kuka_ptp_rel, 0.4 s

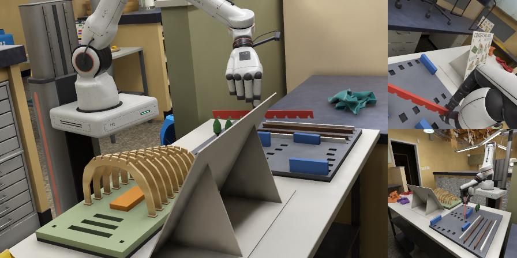R joints -26 27 100 -67 66 93, 662 137 148, 6 -2 -100, 57 -82 5, 0, tips 21 56 177, 23 78 178, 9 64 89, -14 61 79, -31 60 72. Torso joints 484. Base. Camera 1502 -1082 575, -64 70 -31, 76 65 -10

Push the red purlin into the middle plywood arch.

PTP_REL {A1 10.87, A2 -11.65, A3 13.82, A4 0.09, A5 -18.45, A6 -9.63}
